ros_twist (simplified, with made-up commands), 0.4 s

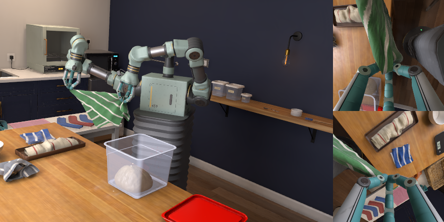R 339 -462 1197, 14 -14 -98, 1 -99 14, 0, tips 0 -9 146, 4 1 143, -6 6 145. L 368 -129 1178, 8 -21 -98, -99 -10 -6, 3, tips 0 11 145, 8 -4 144, -8 -3 144. Base. Camera 1930 513 1579, -93 -25 -25, -28 96 9

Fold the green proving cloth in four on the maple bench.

right_twist: {linear: {x: -0.008, y: 0.004, z: 0.004}, angular: {x: -0.02, y: -0.01, z: 0.00}}
right_gripper: {position: 0.000}
right_thumb: {thumb_x: 0.000, thumb_y: 0.000, thumb_z: 0.000}
right_index: {index_x: 0.000, index_y: 0.000, index_z: 0.000}
right_middle: {middle_x: 0.000, middle_y: 0.000, middle_z: 0.000}
left_twist: {linear: {x: -0.008, y: 0.003, z: 0.003}, angular: {x: 0.00, y: -0.01, z: 0.00}}
left_gripper: {position: 0.000}
left_thumb: {thumb_x: 0.000, thumb_y: 0.000, thumb_z: 0.000}
left_index: {index_x: 0.000, index_y: 0.000, index_z: 0.000}
left_middle: {middle_x: 0.000, middle_y: 0.000, middle_z: 0.000}
cmd_vel: {linear: {x: 0.001, y: -0.001}, angular: {z: 0.001}}
